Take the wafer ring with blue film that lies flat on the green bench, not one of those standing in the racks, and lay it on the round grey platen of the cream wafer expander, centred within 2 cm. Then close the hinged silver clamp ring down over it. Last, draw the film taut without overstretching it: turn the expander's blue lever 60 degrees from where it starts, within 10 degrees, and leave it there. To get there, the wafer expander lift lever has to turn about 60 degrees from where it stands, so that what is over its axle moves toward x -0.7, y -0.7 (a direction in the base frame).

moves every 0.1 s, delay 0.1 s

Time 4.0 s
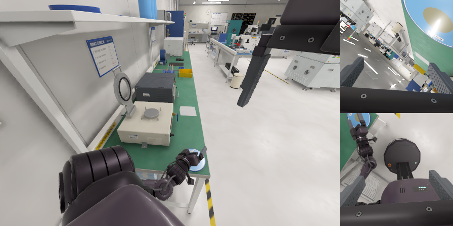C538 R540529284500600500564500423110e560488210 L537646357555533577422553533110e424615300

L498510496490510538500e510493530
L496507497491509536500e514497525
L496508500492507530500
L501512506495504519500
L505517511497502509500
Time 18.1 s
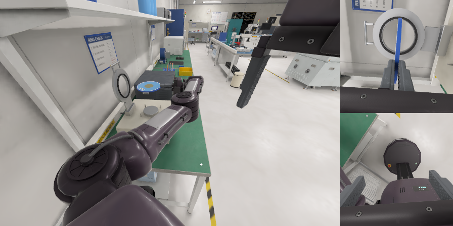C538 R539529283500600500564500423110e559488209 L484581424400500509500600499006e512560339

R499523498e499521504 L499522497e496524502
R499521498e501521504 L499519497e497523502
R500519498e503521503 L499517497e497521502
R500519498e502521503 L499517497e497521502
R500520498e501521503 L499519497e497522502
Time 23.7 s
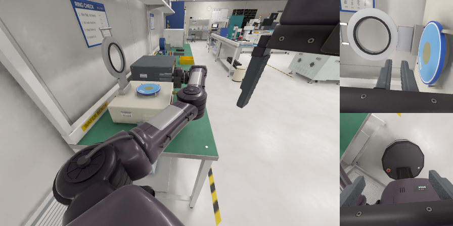C538 R539529283500600500564500423110e559488209 L483563425401500513500600499015e517554335

L464461499500506500500
L463461499501506500500
L463461498501507500500e503524498
L464460498500507500503e498520500
L465459499500507500500e493512505
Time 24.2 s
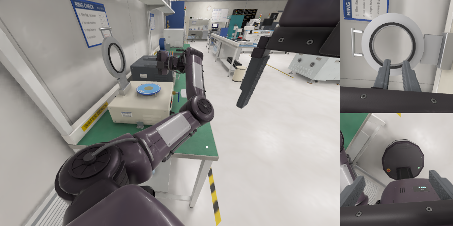C538 R539529283500600500564500423110e559488209 L463543425403501526501600500023e521561331

L465460499500507501500e492507508
L464460499501507501500
L464460499501507500504
L464460499500507500500
L465461499500507501500
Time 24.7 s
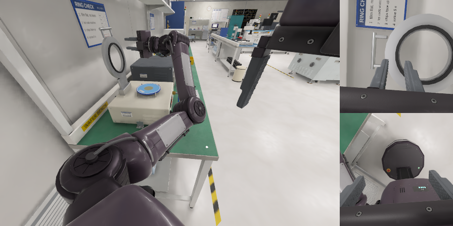C538 R539529283500600500564500423110e559488209 L441519425408501539501600499027e515562337

L467467501501506501500
L468475503500504500500e480488514
L471485507500503500500e479492514
L473494510e480495512
L475497511e478497512
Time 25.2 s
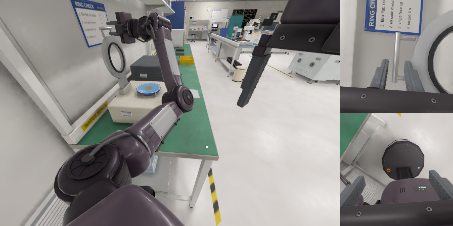C538 R539529283500600500564500423110e560488209 L426507429411501546500600499027e507557343

L476498510e479497511
L485499505e488498506
Le495500502
L501499498
L501498498500500500473
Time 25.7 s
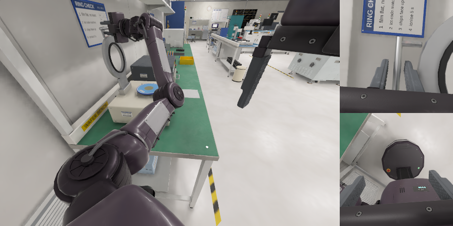C538 R539529283500600500564500423110e560488209 L418507432411500546500600499027e499555347

hold
hold
hold
hold
hold
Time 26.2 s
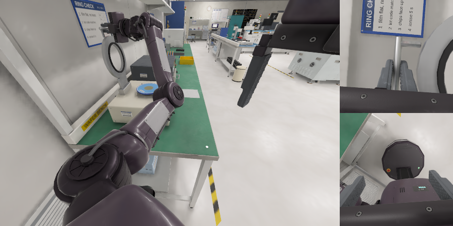C538 R539529283500600500564500423110e560488209 L418507432411501546501600499012e499555347

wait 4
L501496498
hold
L502495499
hold
hold
L513496497500500500500
L526497496500500499500
L541500495500501498500
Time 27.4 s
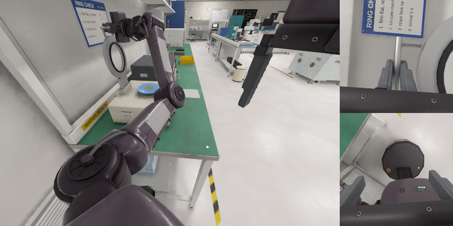C538 R540528283500600500564500423110e561488209 L423507432411501546501600500012e502555345

L551503494499501497500
L555507493499501496500
L553511494499501496500
L551516494499501496500
L551520494499502496500
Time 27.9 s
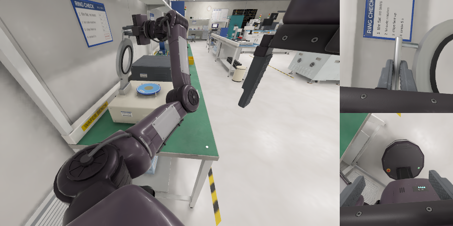C538 R540529283500600500564500423110e560488209 L449512430412505546506600500012e513555339

L549525494499502495500
L547529494499501495500e520500483
L544533495499501495500e520500482
L541536495499501495500e519501482
L537539495499501495500e516503484
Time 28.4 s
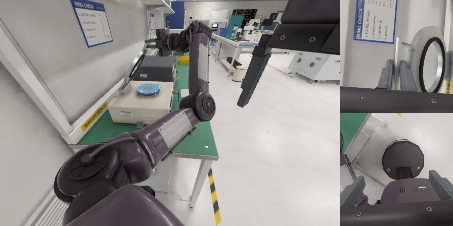C538 R539528283500600500564500423110e560488210 L474527428413512548513599499012e523556329

L534542496499501496500e515505484
L530545496499501495500e514504484
L526547496499502495500e511508486
Re500498502 L521549497499501495500e507509490
L518551497499500495500
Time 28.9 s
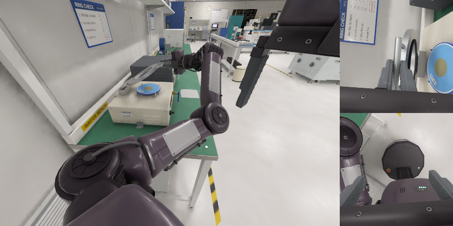C538 R539529284500600500564500423110e559488210 L489549426414516549517598498011e529561322

L514553497499500495500
L510551498499501495500
L506544498499501495500
L502535499
L500525499499500497500
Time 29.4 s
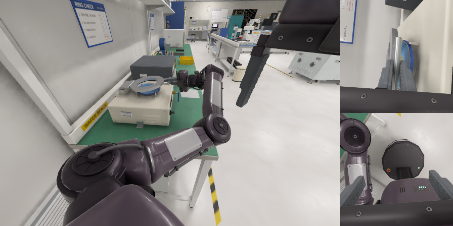C538 R539529284500600500564500423110e559488210 L496574426416521550523597498012e531568318

L499518499
L499511499
L499507499500500499500
L499503499
hold
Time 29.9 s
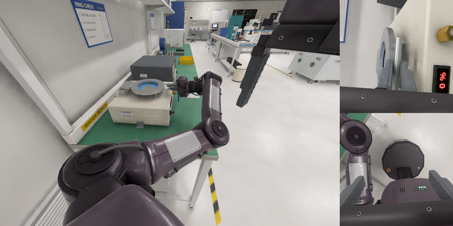C538 R539529283500600500564500423110e559488210 L496582426416523550525597498012e530572318

hold
L499500499500500499513
hold
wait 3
L499498498500500499500
hold
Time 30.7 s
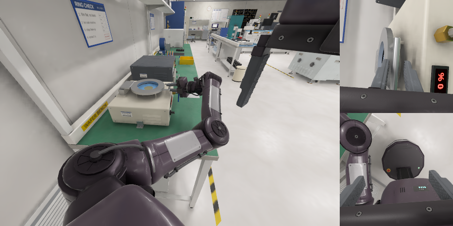C538 R539529283500600500564500423110e559488209 L496583426417523550525597497025e530572317

hold
hold
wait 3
L499499498
L499500499
L499500499
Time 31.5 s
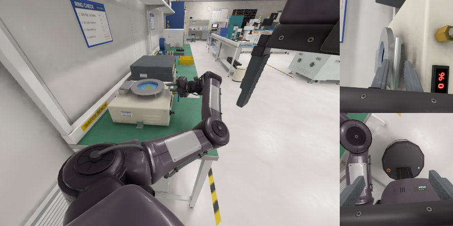C538 R539529283500600500564500423110e559488209 L496582425417524550526597497025e530572317

hold
hold
hold
L508496492
L517495488500501499495
L521502490501502496500
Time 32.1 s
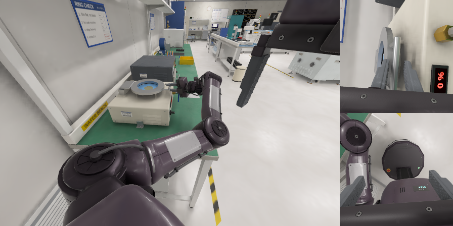C538 R539529283500600500564500423110e559488209 L497582425417524550526597497025e531571317

L521514494501504491484
L521530502502507483500
L521542507503509478476
L517545510502509479500
L513543510502508483500
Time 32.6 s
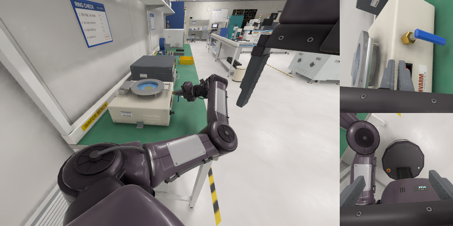C538 R539529283500600500564500423110e559488209 L510597425432543560551586496000e534573310

L505539511501504490500e496507503
L499533510500502496500
L498518507
hold
hold
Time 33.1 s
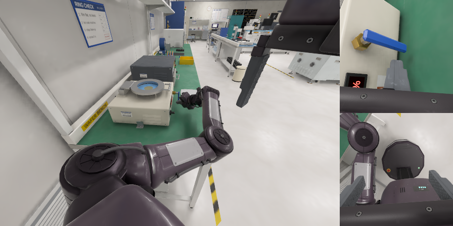C538 R539529283500600500564500423110e559488209 L512614430442550564561579494000e532576312

hold
L500499506
L501500514
L501501517
L501501517
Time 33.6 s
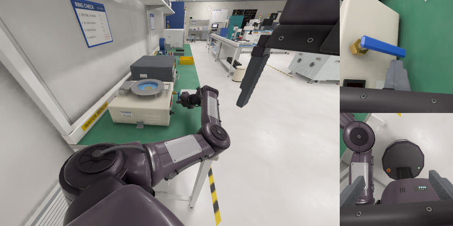C538 R539529283500600500564500423110e559488210 L512614435442550564561579494000e529574318

L501499518
L502498519
L502496518
L502493516
L502492514
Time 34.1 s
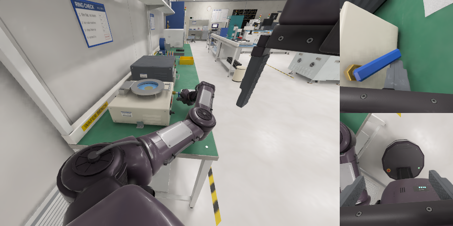C538 R539529284500600500564500423110e559488210 L513614444441550564561579494000e522569329

L501492510
L500494505
hold
hold
hold
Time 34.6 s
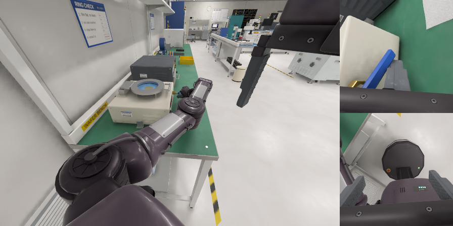C538 R539529283500600500564500423110e559488209 L514612448442550564561579494000e516565336

L502497493
L506496487
L513489479
L518483475500500500520
L518481476
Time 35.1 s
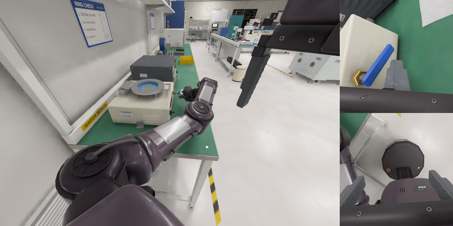C538 R539529283500600500564500423110e559488209 L519609442442550564561579494000e522566330

L514481479500499500540
L512481481500499500540
L512482483500500500540
L512482483500500500540
L512481482500500500540
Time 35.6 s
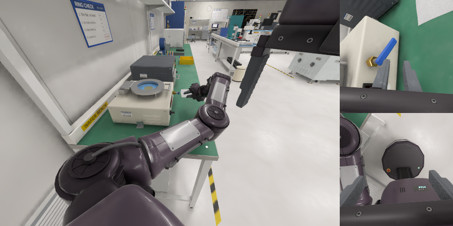C538 R539529283500600500564500423110e559488209 L527599433442551564562578494029e529563321

L512481483501500500540
L511483484500500501537
L506489490
hold
hold
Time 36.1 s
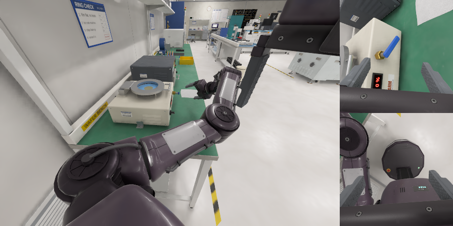C538 R539529283500600500564500423110e559488210 L532592426442550564561579493088e533559316

L499499498
hold
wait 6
L499499497
hold
hold
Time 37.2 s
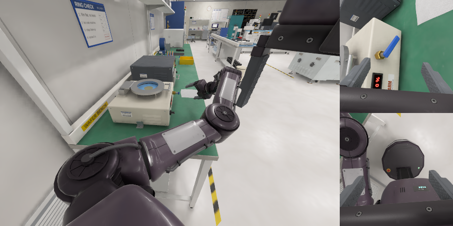C538 R539529283500600500564500423110e559488209 L532592426442550564561579493088e533559316

hold
hold
hold
hold
hold
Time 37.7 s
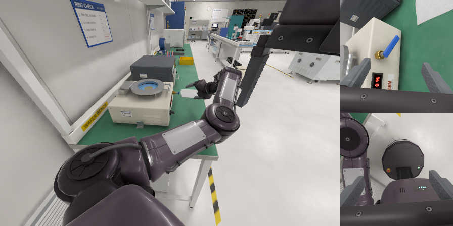C538 R539529283500600500564500423110e559488209 L533592426442550564561579493088e533559316

hold
hold
hold
hold
hold
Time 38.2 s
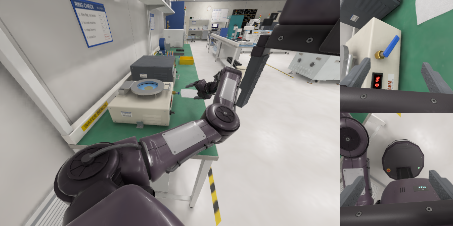C538 R539529283500600500564500423110e559488209 L533592426442550564561579493088e533559316

done
